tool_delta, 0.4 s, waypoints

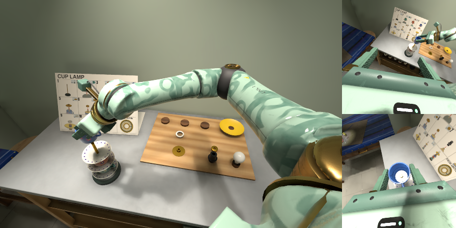R -268 338 333, -73 66 21, 28 1 96, 55. L -415 128 -14, -7 53 84, 100 -1 9, 110. Base. Head -39 40. Camera 597, 0 64 77, 100 0 0

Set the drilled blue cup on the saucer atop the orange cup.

R477501521500500500490 L500500500 B500500500
